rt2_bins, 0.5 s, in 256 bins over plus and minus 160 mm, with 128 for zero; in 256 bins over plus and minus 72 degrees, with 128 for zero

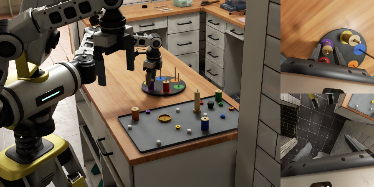R 404 5 432, 0 0 -100, 0 100 0, 110. L 14 686 60, -14 -2 -99, -17 99 0, 41. Base. Camera 1071 -747 848, -56 71 -43, 80 60 -5

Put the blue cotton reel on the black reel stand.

0 128 128 128 128 128 128 0 174 107 161 129 122 137 160 128 128 128
